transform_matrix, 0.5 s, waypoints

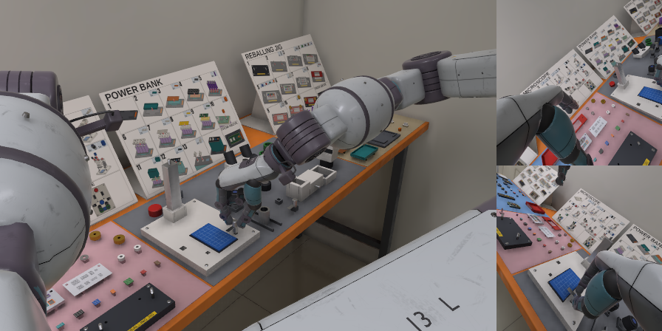R 676 83 57, 10 4 -99, 92 38 11, 0, tips 21 45 153, 24 73 154, 9 56 79. L 726 419 224, 0 0 -100, -94 34 0, 119, tips 22 14 152, 30 -130 154, 6 -130 154. Base. Camera 129 645 608, 59 -66 -47, -75 -66 -2
right matrix: -0.378 0.920 0.100 0.676 0.926 0.376 0.039 0.083 -0.002 0.108 -0.994 0.057; gripper: 0.000; thumb: 0.021 0.045 0.153; index: 0.024 0.073 0.154; middle: 0.009 0.056 0.079
left matrix: -0.336 -0.942 -0.003 0.726 -0.942 0.336 0.001 0.419 0.000 0.003 -1.000 0.224; gripper: 0.119; thumb: 0.022 0.014 0.152; index: 0.030 -0.130 0.154; middle: 0.006 -0.130 0.154
base: 0.000 0.000 0.000

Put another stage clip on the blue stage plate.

right matrix: -0.376 0.921 0.100 0.676 0.927 0.374 0.039 0.083 -0.001 0.107 -0.994 0.052; thumb: 0.023 0.056 0.149; index: 0.026 0.063 0.151
left matrix: -0.336 -0.942 -0.003 0.725 -0.942 0.336 0.001 0.419 0.000 0.003 -1.000 0.224
